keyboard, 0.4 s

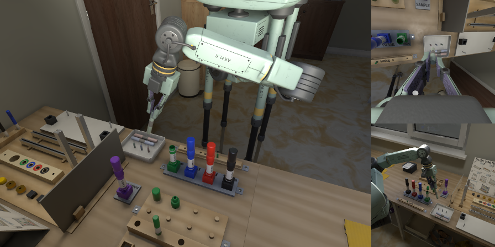R -107 391 570, -29 95 11, -88 -31 36, 12. Base. Camera 1355, -1 62 79, 100 2 0

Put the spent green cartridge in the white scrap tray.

> a37 f61 w38 i6 j14 x12
